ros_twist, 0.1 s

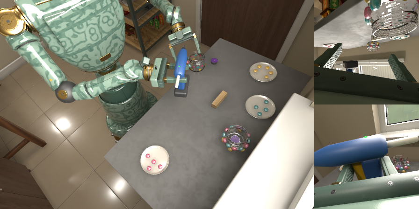R 564 174 1036, 73 68 1, 68 -73 0, 51. L 407 315 915, 80 -28 -54, 47 84 27, 105. Base. Camera 956 -118 1625, -50 19 -84, 57 80 -16

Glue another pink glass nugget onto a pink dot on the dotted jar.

right_twist: {linear: {x: 0.000, y: 0.000, z: 0.000}, angular: {x: 0.00, y: 0.00, z: 0.00}}
right_gripper: {position: 0.049}
left_twist: {linear: {x: -0.119, y: 0.088, z: -0.080}, angular: {x: 1.09, y: -0.95, z: -0.12}}
left_gripper: {position: 0.105}
cmd_vel: {linear: {x: 0.000, y: 0.000}, angular: {z: 0.00}}
